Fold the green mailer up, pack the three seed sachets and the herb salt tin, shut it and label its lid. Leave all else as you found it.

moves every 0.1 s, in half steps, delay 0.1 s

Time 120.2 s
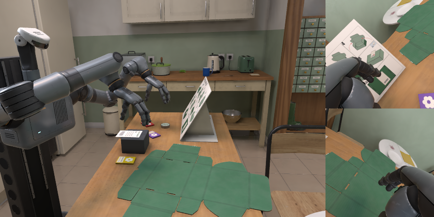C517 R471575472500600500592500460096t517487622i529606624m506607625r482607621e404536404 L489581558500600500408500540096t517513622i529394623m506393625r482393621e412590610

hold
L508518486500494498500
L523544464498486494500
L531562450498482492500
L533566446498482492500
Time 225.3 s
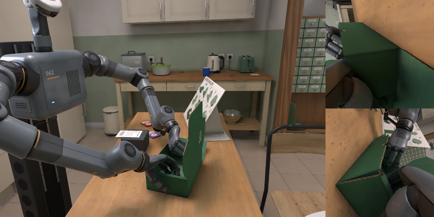C517 R503616423557582493535484592045t517518624i527579625m506579624r485575621e399539369 L526619471577558473540489591000t515464623i524451624m506451624r487452620e466552578

Rt500504499i499493499m500497500r500497500
Rt500505500i499493500m500497500
R504502499t500505500i499492500m500497500r500498500 L504504499500500500500
Rt500506499i499492499m500497499r500498500
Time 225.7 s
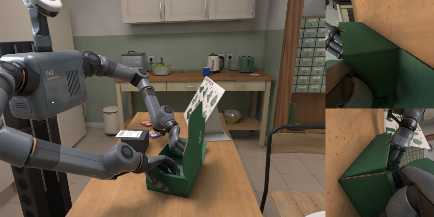C517 R504617422560579490535484592037t517523623i526576624m506576624r485571621e397544369 L526619471577558473540490591000t515464623i524451624m506451624r487452620e466552578

Rt500507499i499491499m500495500r500497500
R500500500t501508498i499492498m500495499r500496500
Rt501509499i499492499m500496500 L499504503
Rt501510498i499492499m500496500r500497500
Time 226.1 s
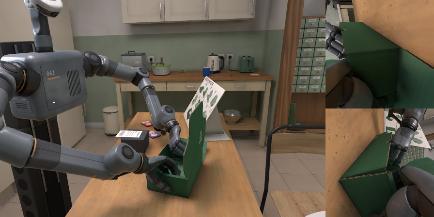C517 R504617422560579490536485592027t517527622i526570624m506571624r486568621e396544369 L527618470577559473540490591000t516464623i524451624m506451624r487452620e467551578

R501502502t501511498i499493499m500497500r500497500 L498510501
R506504504499498496500t501512497i499492499m500496500r500497500 L496520501498502494500
R506506504493498494500t501514496i499492498m500496499r500497500 L495526504497502493500
R503506503484500493500t502515496i499492498m500496499r500497500 L497526508
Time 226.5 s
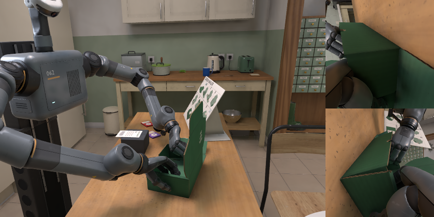C517 R505617422561579490535485592019t517530622i525565624m506567624r486565621e396545369 L527618470577557473540490591000t516464623i524450625m506451624r487453620e466553579

R503508503478500493500t502515495i499492498m500496499r500497500
R507508506476500492500t503514495i499492498m500496499r500497500 L496526506
R506510504480500493500t502513496m500497500 L496526506
Rt502510497i500494498m500499500r500498500 L496526506
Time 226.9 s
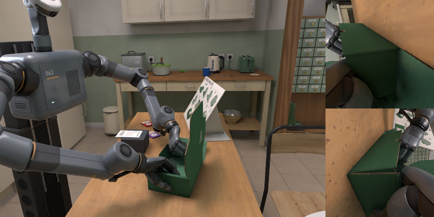C517 R505618421565573479535496594011t517535621i525562624m506562623r486561621e395548370 L526619470578557473539489591000t515464623i524450624m506451624r487453619e466553578

R505508502496500500500t501506499i500497500m500501501
Rt501502500i500499500m500502501
R504506500t501500500i500500501
R504506500t502508498i500497499m500499500
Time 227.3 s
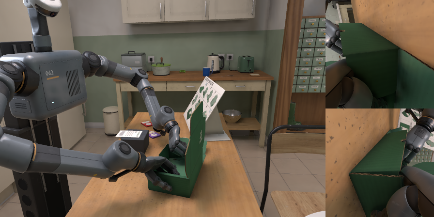C517 R505618421567570475535500594012t516533622i525562624m506562623r486560621e395550370 L527619471578557474539489591000t515464623i524451624m506451624r487453619e466553578

R504506499t503522491i499489496m500495498
R501504497t503524491i499487496 L495526504
Rt503524490i499486495m500494498r500496498
R503502501t503523491i499485495m500494498r500494498
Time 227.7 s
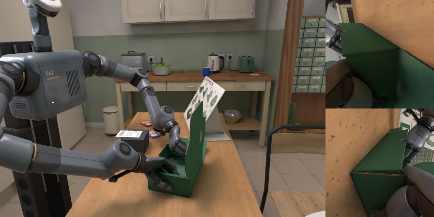C517 R505618421567570475535500594009t517536621i525561624m506561623r486560621e395550370 L527619471578557474539489591000t515464623i524451624m506451624r487453619e466553579

R503500501t504524490i499486495m500493498
Rt504524489i499487495m500494498
Rt504526488i499486495m500493498
Rt505527487i499485494r500495498
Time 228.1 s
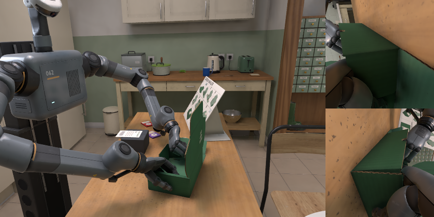C517 R505618420566571475535500594003t516538621i524558624m506559623r486559621e395549370 L527619471578557474539489591000t515464623i524451624m506451624r487453619e466553579

Rt505528487i499484494m500492497r500494498
Rt505529486
hold
R504502500t504523490i499488495m500494497r500495498
R504506500t503518493i499491497m500496498
R504512500t503514495i500493498m500497499r500496499
R503518501t503512496i500494498
R502524499t503511496i500495498m500498499r500497499
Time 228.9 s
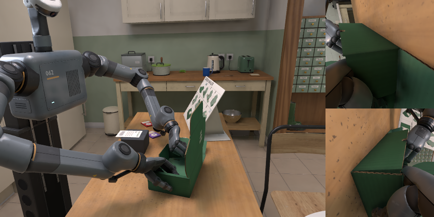C517 R505618421567570475535500594004t516537622i524558624m506559623r486558621e395550370 L526619471578557474539489591000t515464623i524450624m506451624r487453619e466553579

R504528499t503510497i500496499
R504532499t502510497i500494498m500499500r500498499
R501534497t502509497i500495498
Rr500499500
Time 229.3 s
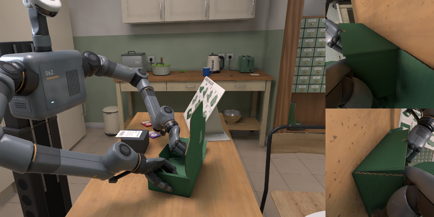C517 R505619421566571476535499594005t515536622i524557624m506558623r486558621e395550370 L526619471578557474539489591000t515464623i524450624m506451624r487453619e466553578

Ri500496499
Rt503509498
hold
R503530497
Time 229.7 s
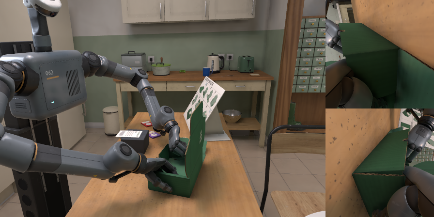C517 R505620421565572476535499594005t514535622i524557624m506558624r486558621e396549370 L526619471578557474539489591000t515464623i524451624m506451624r487453619e466553578

R503534497
R503536497
R502536495
hold
hold
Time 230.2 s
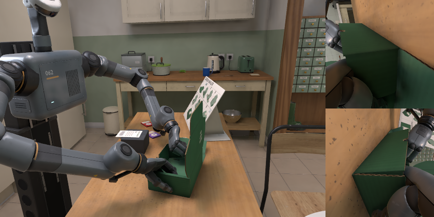C517 R505620421565572476536499593006t514535623i524556624m506558623r486558621e396549370 L526619471578557474539489592000t515464623i524450624m506451624r487453619e466553578

R502538495
R502542495
hold
Ri500497499
hold
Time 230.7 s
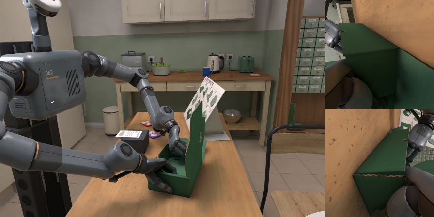C517 R505620421564573476536500593006t514535623i524556624m506558623r486558621e397549370 L526619471578557474539489592000t515464623i524450624m506451624r487453619e466553578

hold
R504544494
R504548494
hold
hold
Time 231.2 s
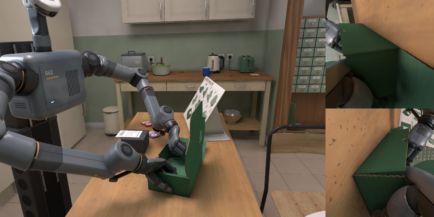C517 R505620421564573476536500593006t514535623i524556624m506558623r486558621e397549371 L526619471578557474539489592000t515464623i524450625m506451624r487453619e466553578

hold
R504540494t505519493i499491497m500497499r500497499 Lt503478492i499513495m500505497r500501499
R504532494t507532485i499484493m500493497r500495498 Lt501500500i500501500m500501500r500501500
R504524494t508538480i498480490m500491496 Lt500501500i500499500m500499500r500499500
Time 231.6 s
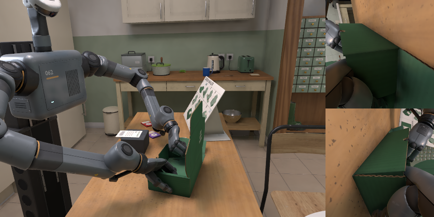C517 R504620421563574476536500593005t514535623i524556624m506558623r486558621e398548370 L526619471578557474539489592000t515464623i524450625m506451624r487453619e466553578

R504518494t508538479i498479489m500490495r500495498 Lt500501500i500495501m500498500r500498500
R504516494t508538479 Lt500500499i500496500m500497500r500497500
L500522500t501500499i501492501m500496500r500496500
L500504500t502505499i501485500m500488500r499491500
